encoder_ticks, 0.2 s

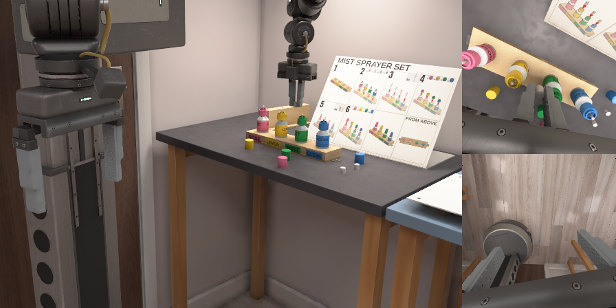R joints -48 125 24 114 -54 9 139, 431 -463 231, 0 0 -100, 0 -100 0, 110. L joints 92 20 112 120 69 -10 -140, 261 565 143, 1 0 -100, 100 -4 1, 13. Torso joints 879. Base. Camera 880 -860 447, -49 82 -29, 86 51 1
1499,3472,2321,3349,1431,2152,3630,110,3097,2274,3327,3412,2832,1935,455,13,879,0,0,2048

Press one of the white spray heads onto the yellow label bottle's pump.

1495,3473,2322,3346,1433,2153,3629,110,3091,2316,3320,3464,2850,1921,361,0,879,0,0,2048
